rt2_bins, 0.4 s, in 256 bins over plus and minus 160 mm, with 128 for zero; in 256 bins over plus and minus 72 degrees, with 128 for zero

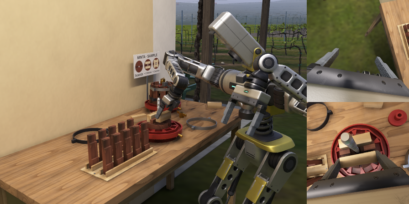R 354 -278 131, 24 -44 -87, -88 -48 0, 99. L 428 379 285, 44 0 -90, 0 -100 0, 110. Base. Camera 1029 1069 598, -40 -88 -26, -91 42 -1

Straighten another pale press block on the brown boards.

0 129 126 126 128 128 128 48 128 128 128 128 128 128 0 128 128 128
